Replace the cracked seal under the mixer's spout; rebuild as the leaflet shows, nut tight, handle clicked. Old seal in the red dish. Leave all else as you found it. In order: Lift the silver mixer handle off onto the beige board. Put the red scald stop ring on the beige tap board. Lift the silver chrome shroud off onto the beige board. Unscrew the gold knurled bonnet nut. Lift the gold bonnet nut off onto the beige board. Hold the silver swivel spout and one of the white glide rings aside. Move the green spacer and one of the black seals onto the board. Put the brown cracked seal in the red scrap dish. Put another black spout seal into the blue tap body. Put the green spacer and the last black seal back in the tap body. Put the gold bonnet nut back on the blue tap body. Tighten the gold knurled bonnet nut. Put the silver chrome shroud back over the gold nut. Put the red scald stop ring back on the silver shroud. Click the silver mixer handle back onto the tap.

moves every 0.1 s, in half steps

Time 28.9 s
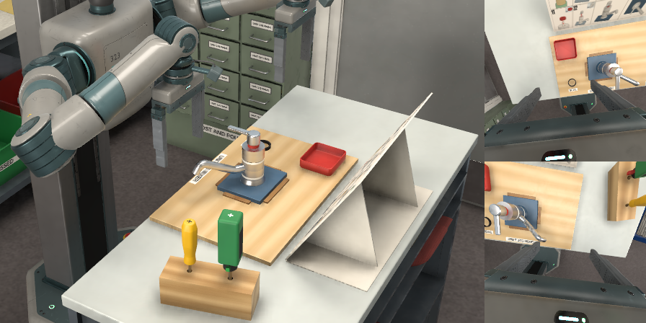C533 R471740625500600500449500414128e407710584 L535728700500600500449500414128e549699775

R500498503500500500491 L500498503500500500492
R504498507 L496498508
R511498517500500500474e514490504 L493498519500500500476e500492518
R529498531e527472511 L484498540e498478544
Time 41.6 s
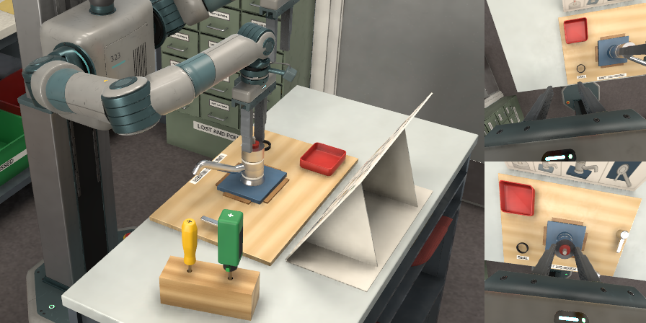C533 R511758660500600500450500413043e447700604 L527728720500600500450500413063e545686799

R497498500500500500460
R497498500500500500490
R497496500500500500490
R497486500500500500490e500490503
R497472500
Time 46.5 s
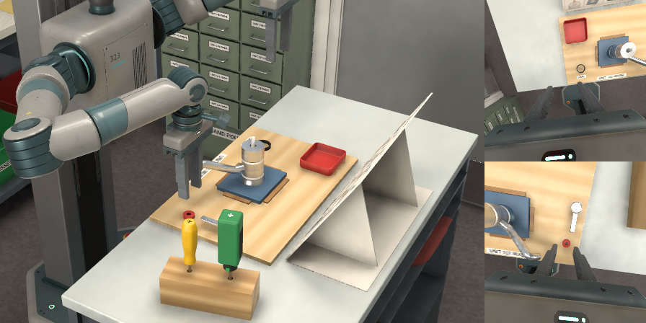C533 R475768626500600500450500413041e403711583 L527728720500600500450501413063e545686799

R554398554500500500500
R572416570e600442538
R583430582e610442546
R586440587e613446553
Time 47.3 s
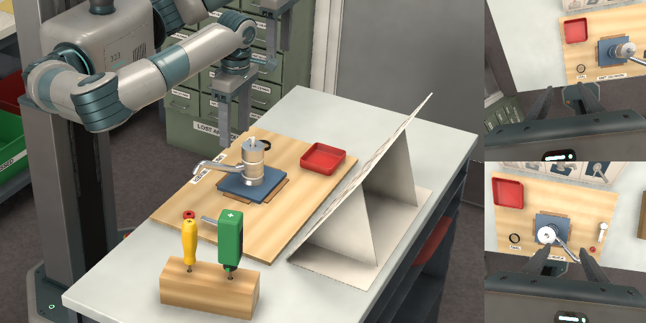C533 R502746651499600500450500413074e434694598 L527728720500600500450501413063e545686799

R576494574
R554510554
R531518534
R513518515
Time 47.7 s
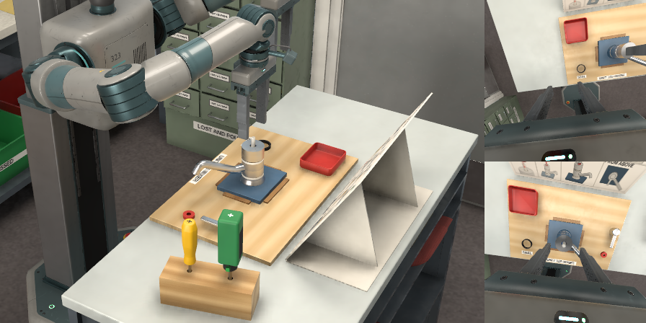C533 R511747660499600500450500413074e446694606 L527728721500600500450500413063e545686799

hold
hold
R498500501
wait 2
R498512501
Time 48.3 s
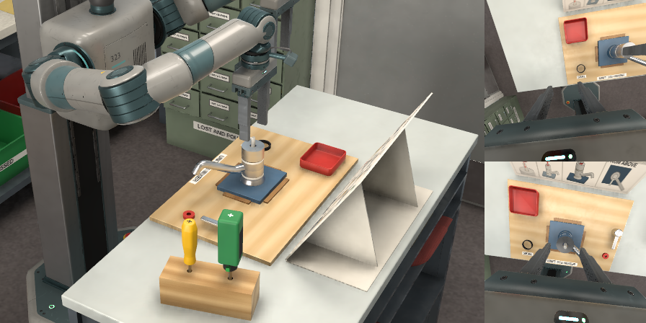C533 R511749660500600500450500413074e447694606 L527728720500600500450500413063e545686799

R498528501
R497554500
R497570500499500498500e508536491
R497570500e505534490
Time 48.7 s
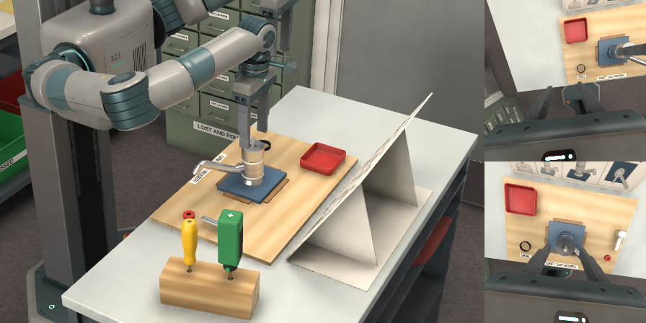C533 R511755660500600500450500413074e447698605 L527728720500600500450500413063e545686799

R497558500
R497536503500500500500
hold
hold
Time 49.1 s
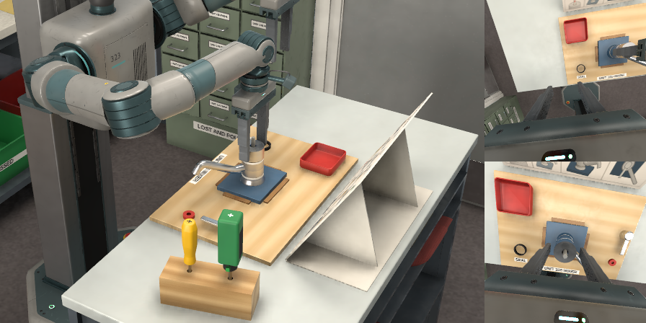C533 R511763660500600500450500413074e447702604 L527728720500600500450500413063e545686799

R498500501500500500460
R498498501500500500460
R497498500500500500460
R497498500500500500490
R497496500500500500490
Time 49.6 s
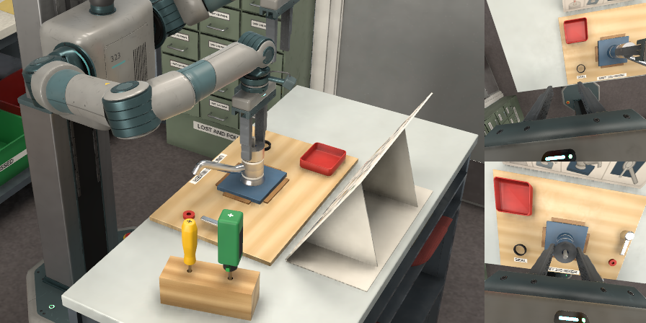C533 R511763660500600500450500413054e448702604 L527728720500600500450500413063e545686799

R498486501500500500490
R498474501
R498452501
R497436500
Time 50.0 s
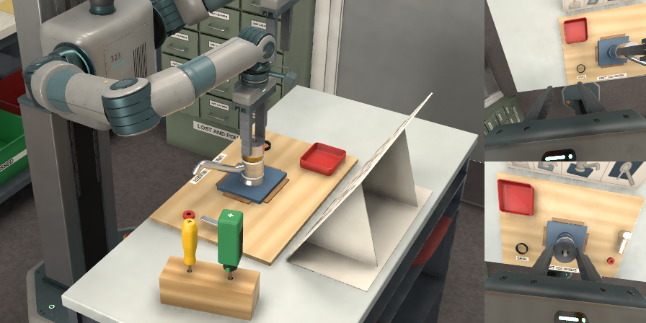C533 R511759660500600500450500413054e447700604 L527728720500600500450500413063e545686799

R495418497
R492412491
R479426468e471466493
R465450443e452482475
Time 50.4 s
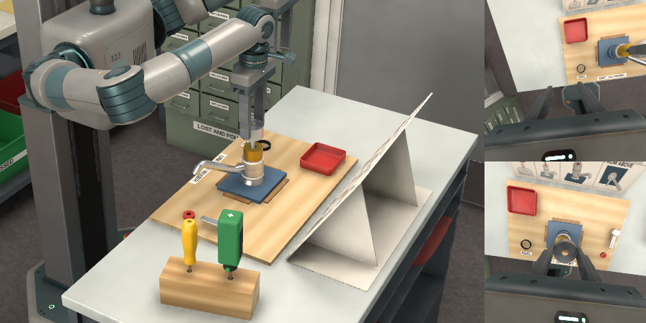C533 R510747658500600500450500413054e445694605 L527728721500600500450500413063e545686799

R450484419e432506453
R441516403e421528441
R440550401e419546438
R444578409
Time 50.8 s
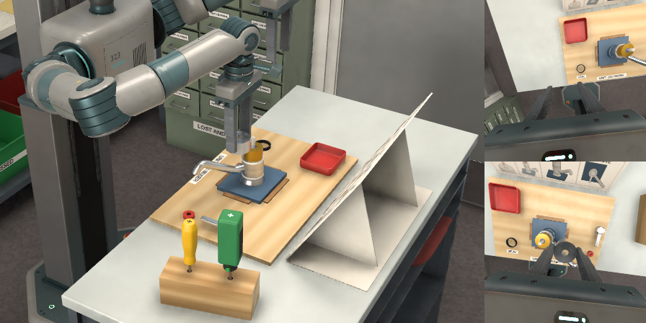C533 R501750643500600500450501413054e433696597 L527728720500600500450500413063e545685799

R453598422
R459608433
R469612451
R477610464e471562475
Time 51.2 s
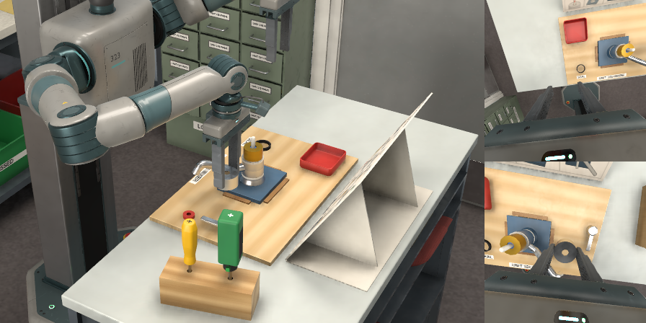C533 R495767632500600500450500413054e423707589 L527728720500600500450500413063e545685799

R487590482
R494564492
R497536500
hold
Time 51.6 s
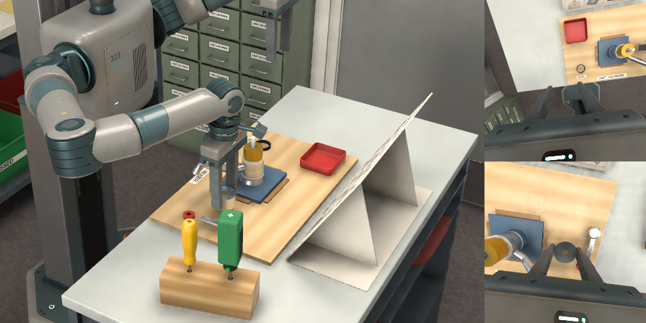C533 R494778630500600500450500413054e421714587 L527728720500600500450500413063e545685799

hold
hold
hold
R498508501
R498516501
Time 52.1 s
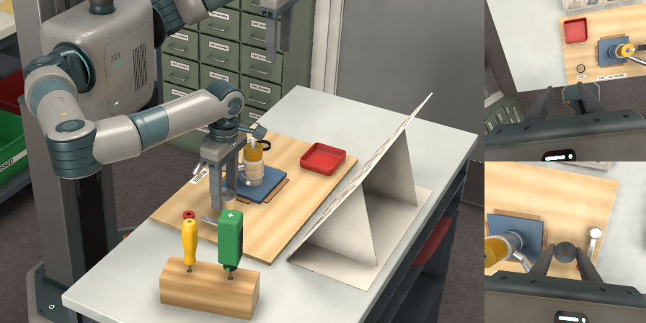C533 R494779631500600500450500413054e421714587 L527728720500600500450500413063e545685799

R497524500
R497526500
hold
R498510501499500498514
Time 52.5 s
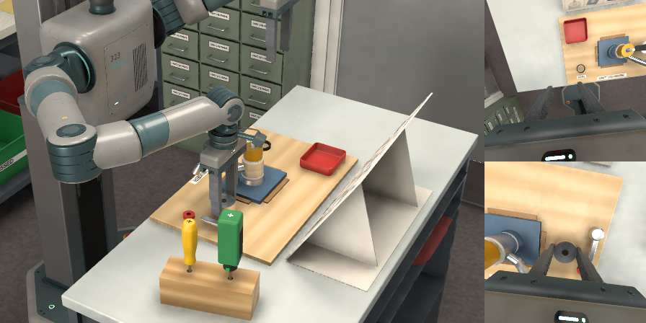C533 R494783630500600500450500413054e421717587 L527728720500600500450500413063e545685799

hold
hold
R498498501500500500500
R498498501500502500500
R498492501500512500500
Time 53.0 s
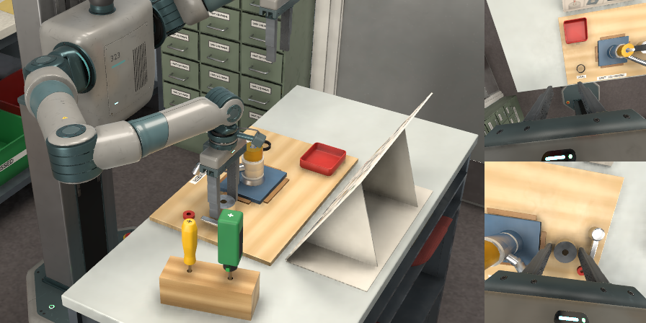C533 R494783630500600500450500413068e421717587 L527728720500600500450500413063e545685799

R500482503500528500500
R500462503500556500500
R500444503500584500500e504464507
R498430501502608499500e501452510
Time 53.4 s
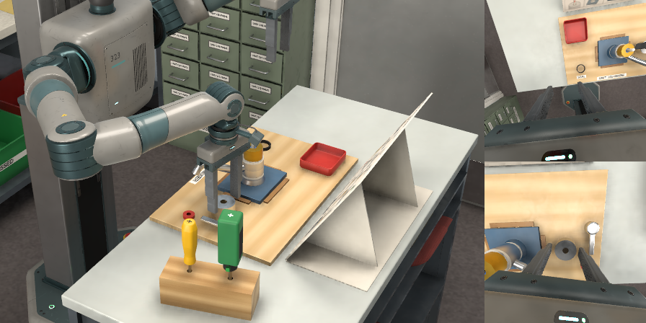C533 R494778630500600500430500429068e421714587 L527728720500600500450500413063e545685799

R498422501502624499500e499446511
R498420504502630499500e498444513
R501420507500634500500e506444516
R503424513500634500500e507444518
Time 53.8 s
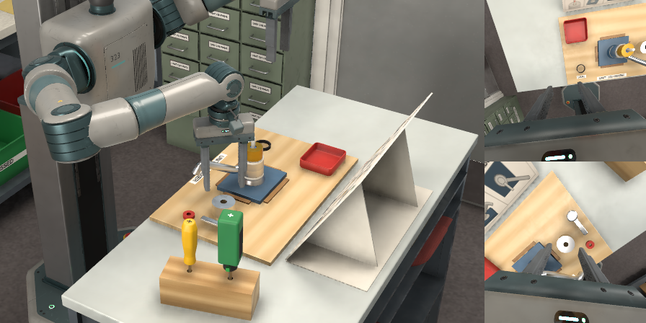C533 R494766631500600500401500490068e420705589 L527728720500600500450500413063e545686799

R508430519500636500500e512444521
R512438527502636499500e519444526
R517444533502636499500e522444529
R519450539502636499500e527444532
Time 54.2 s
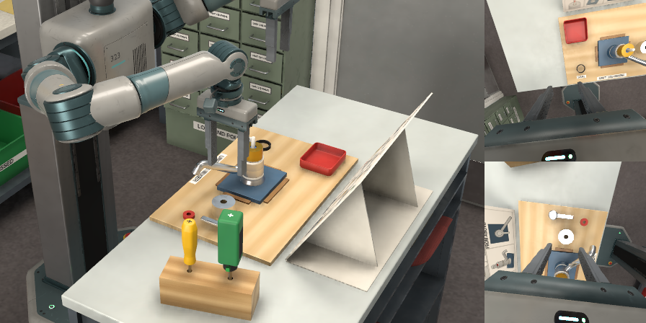C533 R496756634500600500420500560068e422696592 L527728720500600500450501413063e545685799

R522454544500636500500e531442537
R524460547500636500500e532444538
R526464549500636500500e532444541
R527470551502636499500e532446544
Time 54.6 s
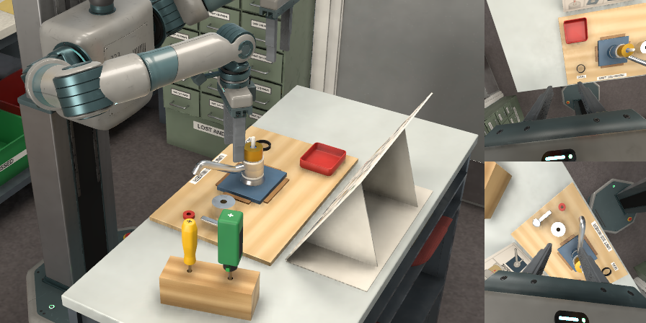C533 R500750641500600500483500599068e427686598 L527728720500600500450501413063e545685799

R525474552502636499500e532446547
R528480555502634499500e534446550
R529484556500634500500
R531490558500636500500
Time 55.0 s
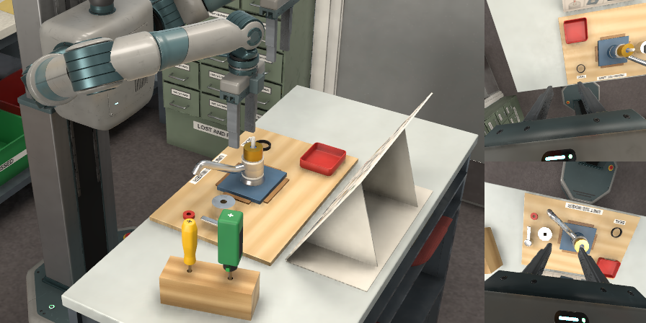C533 R505746649500600500554500584068e432677606 L527728720500600500450501413063e545685799

R531494558499634498500
R527498550499622498500
R521502540499604498500
R513512528502572499500
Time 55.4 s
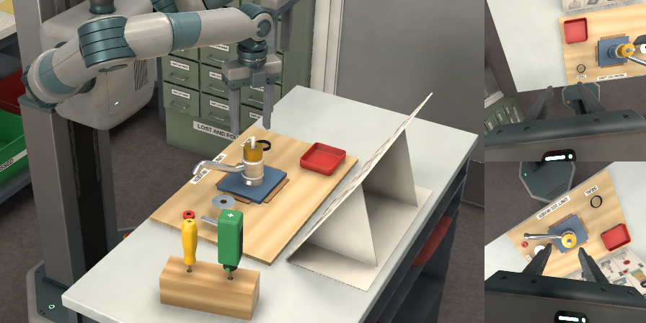C533 R510746658500600499595500530068e437670615 L527728721500600500450500413063e545685799

R508518519
R502516512
R500510506
hold
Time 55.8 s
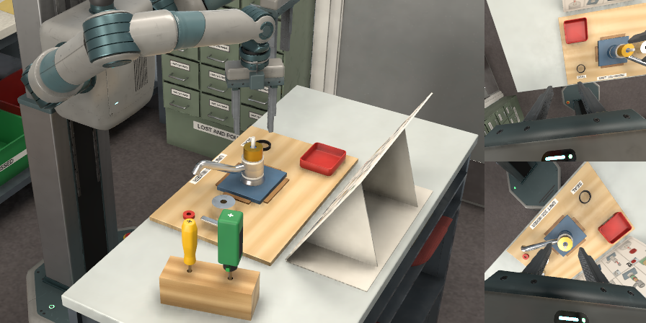C533 R511748660500600500599500513068e438669616 L527728720500600500450500413063e545685799

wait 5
R497498500
hold
hold
R497508500500504500500
R497518500500508500500e505502503
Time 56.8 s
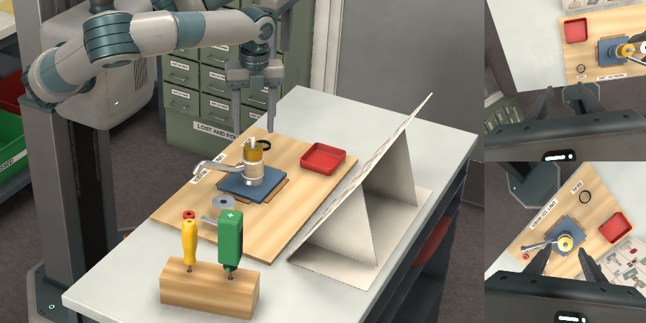C533 R511749660500600500599500512068e438669616 L527728720500600500450500413063e545685799

R497536500500516500500
R497550500500522500500
R497560500500528500500
R497564500500528500500
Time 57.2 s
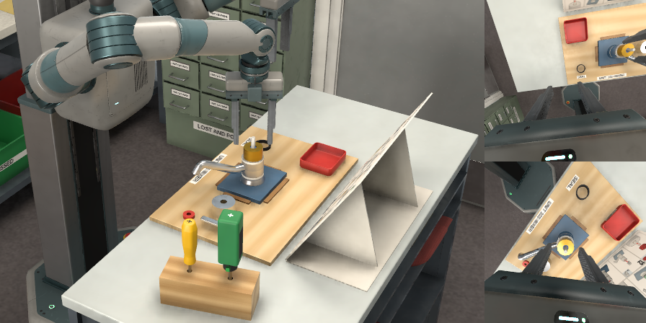C533 R511756660500600500600500503068e440670616 L527728720500600500450500413063e545686799

R497554500500524500500
R497540500500518500500
R498522501
hold
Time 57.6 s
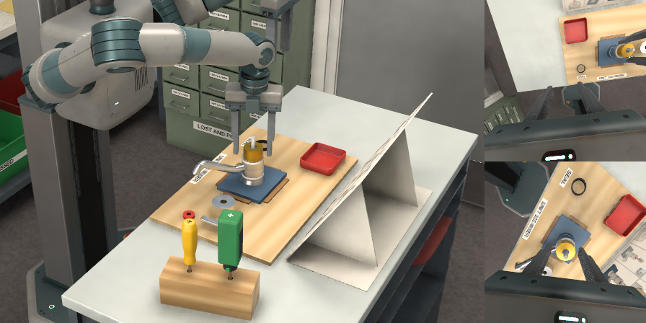C533 R511764660500600500600500491068e442672616 L527728720500600500450500413063e545686799

hold
R497500500499502498460
R497500500500500500460
R497498500500500500460
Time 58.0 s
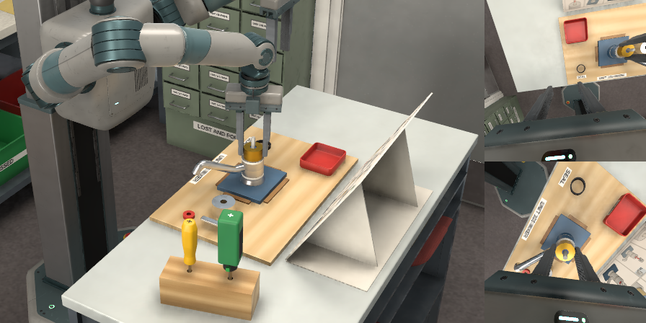C533 R511764660500600500600500490046e442672616 L527728720500600500450500413063e545686799

R496498501500500500490
R496498501500492500490
R496498501500454500490
R496498501500408500500
R496498501500372500500
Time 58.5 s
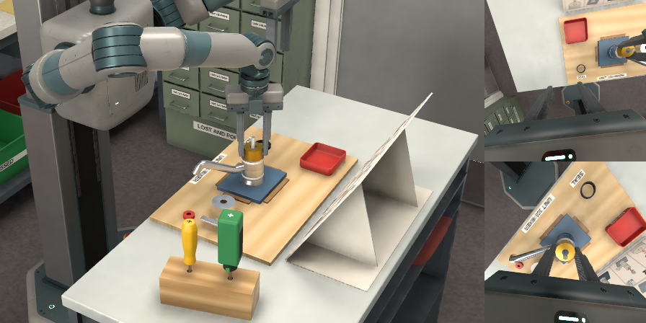C533 R511764660500600500598500518046e442674615 L527728720500600500450500413063e545686799

R496498501500356500500e511548473
R496498501500350500500
R496498501498348501500
R496498501498348501500
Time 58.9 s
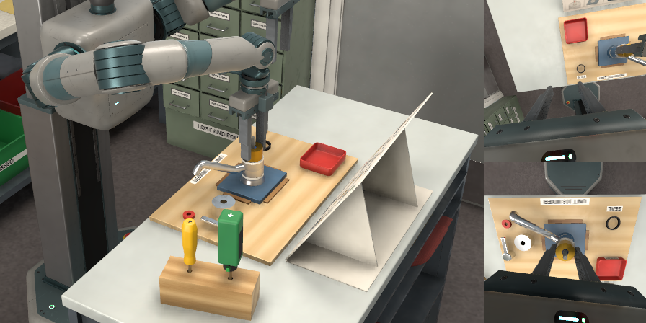C533 R511764660500600500554500584046e443681610 L527728720500600500450500413063e545685799

R494498500498348501500e512548480
R494498500498348501500
R494498500498346501500
R494498500498346501500e512542487
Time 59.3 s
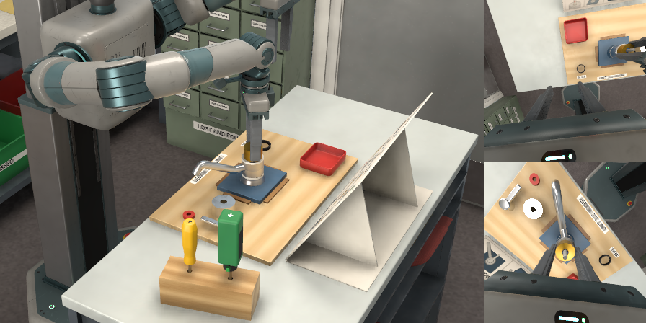C533 R511764660500600500485500599046e444689607 L527728720500600500450500413063e545685800

R494498500498346501500
R494498500498348501500
R496498498497348500500e511538491
R496498498497348500500
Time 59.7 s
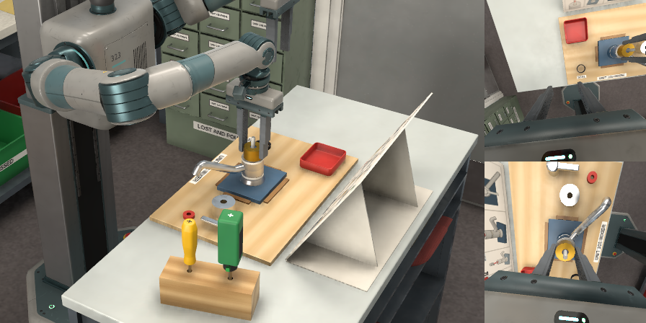C533 R511764660500600500416500555046e446695605 L527728721500600500450500413063e545685800

R496498498497348500500
R496498498497348500500e510534494
R496498498499346498500
R496498498499348498500
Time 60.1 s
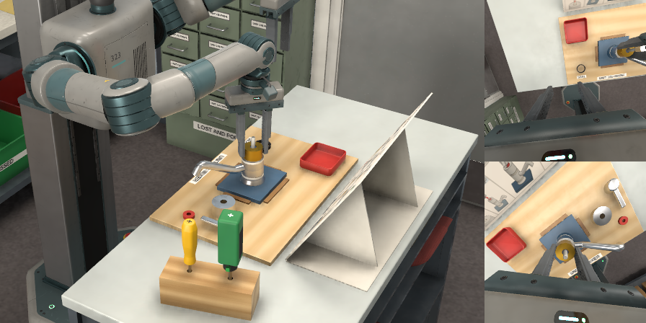C533 R511764660500600500406500465046e447700604 L527728721500600500450500413063e545685799

R496498498499348498500e509532495
R496498498499348498500
R496498498499348498500
R496498498500348500500e509530498
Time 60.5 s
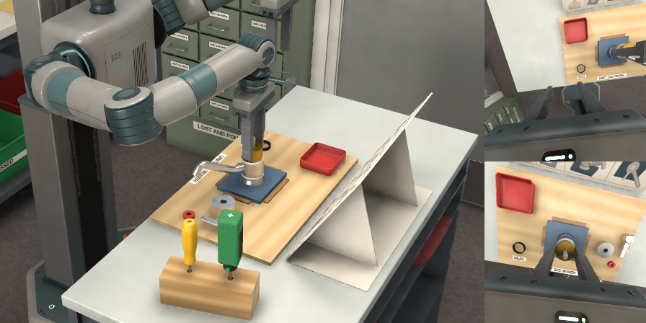C533 R511764660500600500454500411046e448705603 L527728721500600500450500413063e545685799

R497498500500356500500
R497498500500396500500
R497498500500440500500
hold
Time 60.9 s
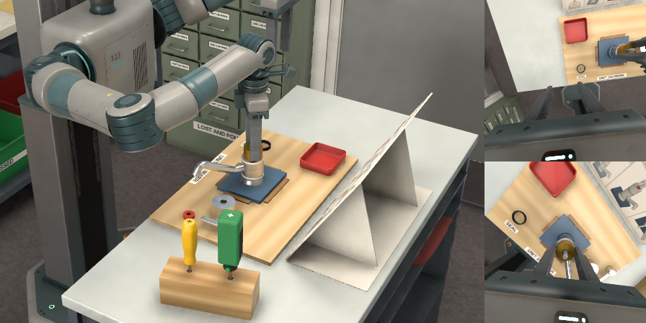C533 R511764660500600500518500402046e449708603 L527728720500600500450500413063e545685799

hold
hold
hold
R497498500500500500515
R497498500500500500511
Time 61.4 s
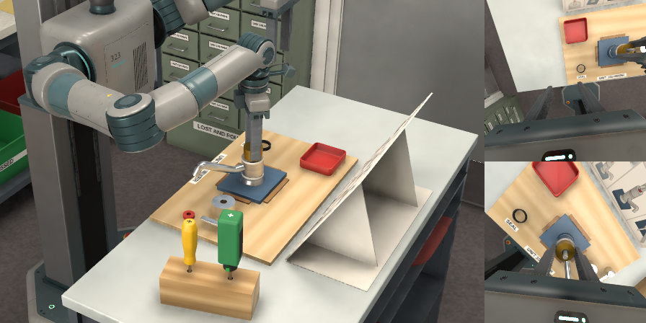C533 R511764660500600500520500402048e449709603 L527728720500600500450500413063e545685799

hold
hold
R498498501500524500500
R498498501500570500500
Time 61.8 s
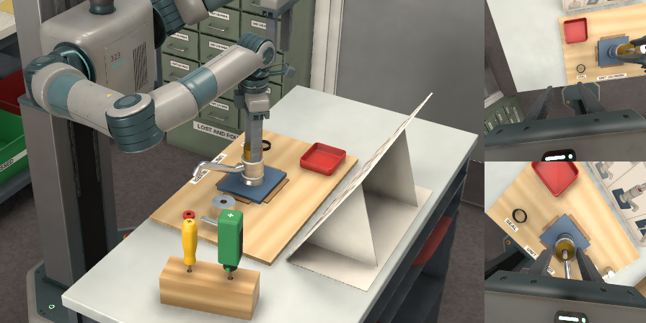C533 R511764660500600500517500402057e449709603 L527728720500600500450500413063e545685799

R498498501500612500500e498480504
R497498500500636500500
R497498500500646500500
R497498500500650500500e494470505
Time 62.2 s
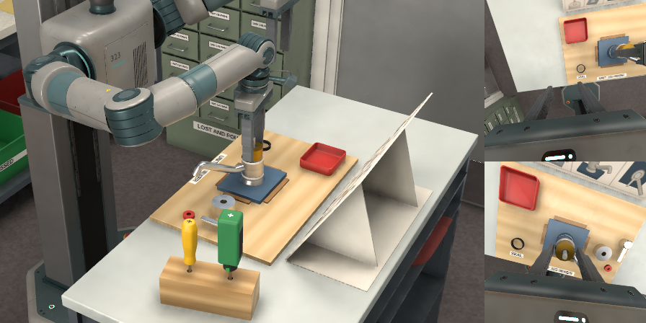C533 R511764660500600500453500412057e448705603 L527728720500600500450500413063e545685799

R497498500500652500500
R498498501502652499500
R498498501502650499500e492470506
R498498501500650497500
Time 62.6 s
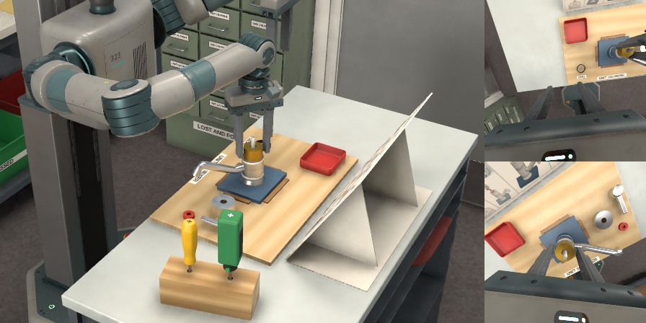C533 R511764660500600500403500475057e447700604 L527728720500600500450500413063e545685799

R497498500500650500500
R498498501500652500500
R498498501502652499500e495468510
R498498501502652499500
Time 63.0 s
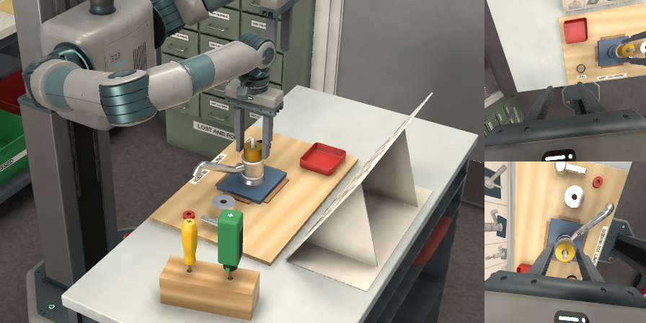C533 R511764660500600500417500555057e446695605 L527728720500600500450500413063e545686799

R497498500500650500500
R496498501500650500500e493462514
R497498500500652500500
R497498500499652498500
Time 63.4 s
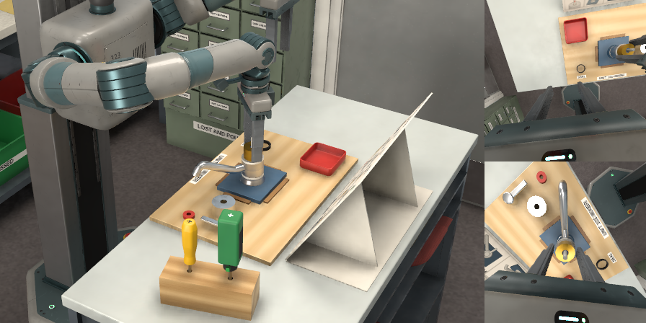C533 R511764660500600500485500599057e445689607 L527728720500600500450500413063e545685799

R497498500499652498500e493458519
R498498501500650500500
R498496501502650499500
R498498501502650499500e495456525
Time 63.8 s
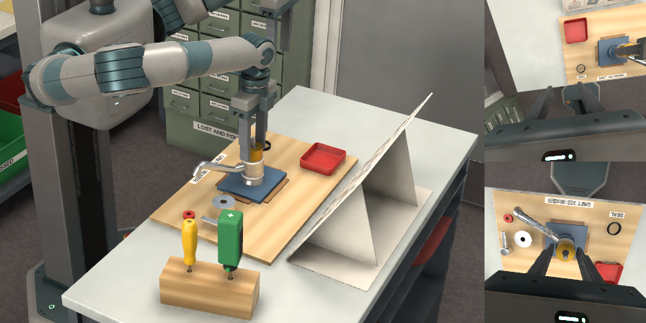C533 R511764660500600500563500578057e443682610 L527728720500600500450500413063e545686799

R497498500500652500500
R497498500500652500500
R497498500500626500500
R498498501499582498500
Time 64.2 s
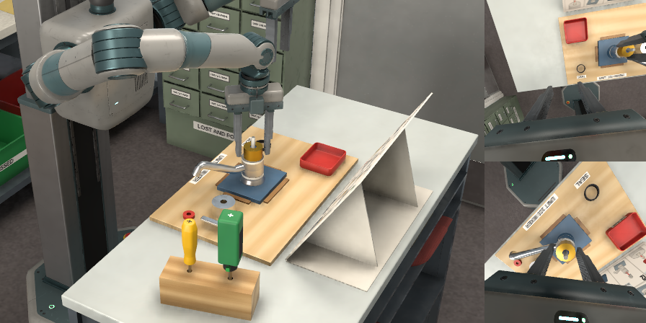C533 R511764660500600500600500508057e442674615 L527728720500600500450500413063e545685799

hold
R497498500500514500500
R497498500500504500460
R497498500500500500460
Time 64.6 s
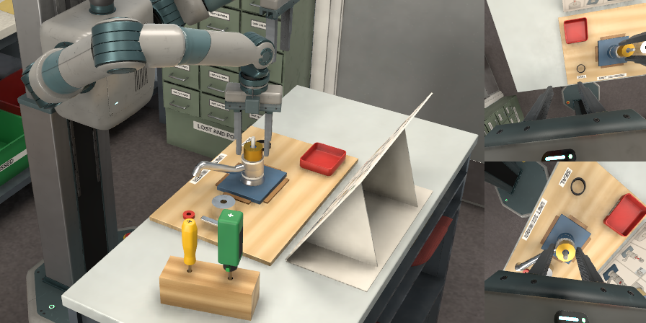C533 R511764660500600500600500490046e442673616 L527728720500600500450500413063e545685799

R496498501500500500460
R496498501500500500490
R496498501500476500490
R496498501500430500490
R496498501500388500500
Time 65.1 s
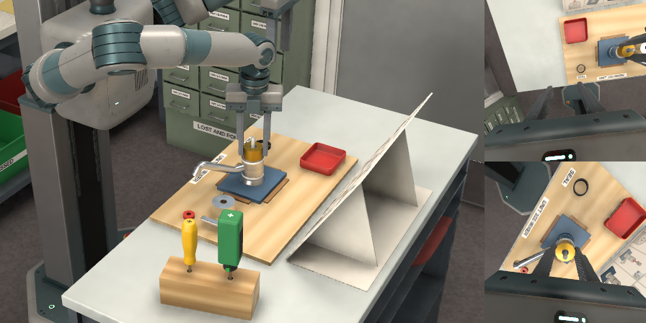C533 R511764660500600500600500501046e442674615 L527728720500600500450500413063e545685799

R496498501500362500500e509546474
R496498501500352500500
R496498501500348500500
R496498501500346500500
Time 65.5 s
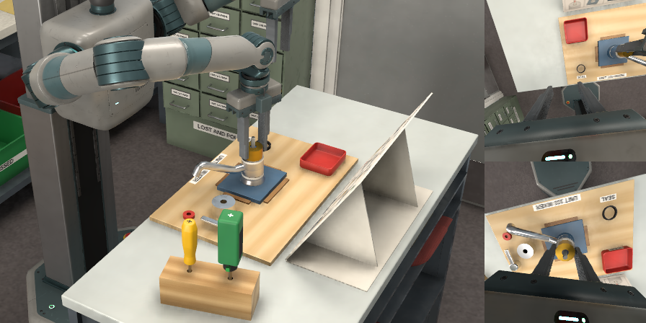C533 R511764660500600500571500571046e443681611 L527728720500600500450500413063e545685799

R496498501498346501500
R496498501498346501500e513548481
R494498500498348501500
R494498500498348501500e512542487
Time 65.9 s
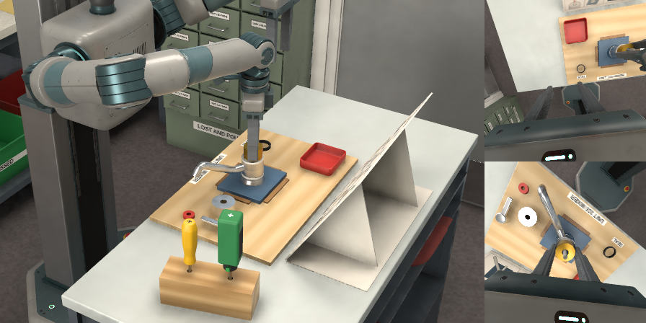C533 R511764660501600500495500600046e444688607 L527728720500600500450500413063e545685799

R494498500498348501500
R496498498498346501500e512538490
R496498498498346501500
R496498498497346500500
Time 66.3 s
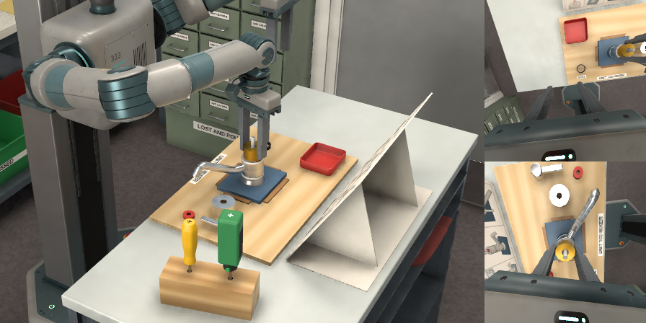C533 R511764660500600500423500563046e446694605 L527728721500600500450500413063e545685800

R496498498497348500500
R496498498497348500500e510536494
R496498498499348498500
R496498498499348498500
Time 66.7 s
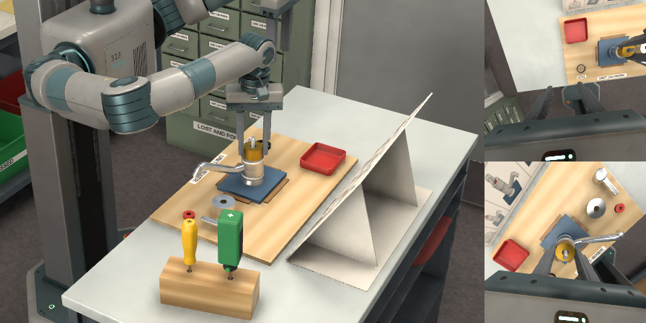C533 R511764660500600500401500485046e447700604 L527728721500600500450500413063e545685800

R496498498499348498500e510532497
R496498498499348498500
R497498500499348498500
R497498500500348500500e509528498
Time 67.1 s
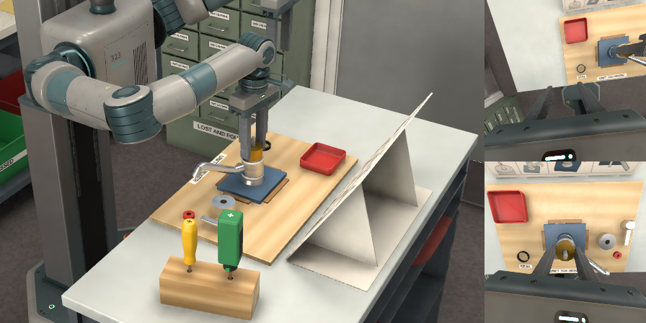C533 R511764660500600500445500417046e448705603 L527728721500600500450500413063e545685799

R497498500500346500500
R497498500500372500500
R497498500500418500500
R497498500500460500500
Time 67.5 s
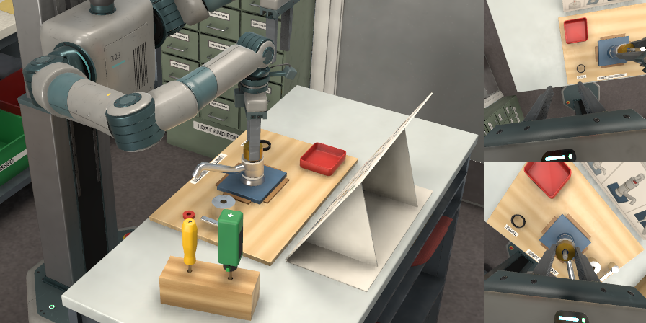C533 R511764660500600500513500401046e449708603 L527728720500600500450500413063e545685799

hold
hold
hold
hold
